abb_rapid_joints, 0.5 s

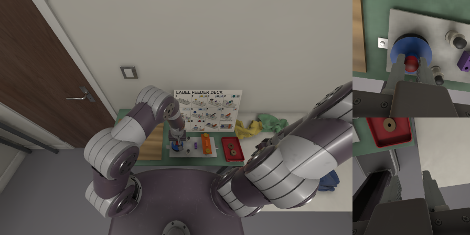R joints 53 7 29 123 0 21 -54, 225 -405 1045, 1 0 -100, 1 -100 0, 39. L joints -33 29 44 91 1 16 32, 354 -8 924, 0 -1 -100, 0 -100 1, 23. Torso joints 819. Base. Head 0 55. Camera 14 -2 1684, 57 0 -82, 0 -100 0
T_ROB_R: MoveAbsJ [52.8,6.7,28.8,123.4,0.5,20.6,-53.7], vmax, fine, tool0;
T_ROB_R: g_MoveTo 38.6;
T_ROB_L: MoveAbsJ [-33.5,28.8,43.6,90.7,1.1,16.4,32.2], vmax, fine, tool0;
T_ROB_L: g_MoveTo 23.0;
Set_torso [819.0];
Set_base [0.0,0.0,0.0];
Set_head [0.0,55.0];

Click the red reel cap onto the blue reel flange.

T_ROB_R: MoveAbsJ [52.8,6.8,28.8,123.5,0.4,20.5,-53.6], vmax, fine, tool0;
T_ROB_L: MoveAbsJ [-33.8,29.0,43.3,90.5,-0.5,17.0,33.9], vmax, fine, tool0;
T_ROB_L: g_MoveTo 38.0;
Set_base [0.1,0.1,0.0];
Set_head [0.1,55.0];
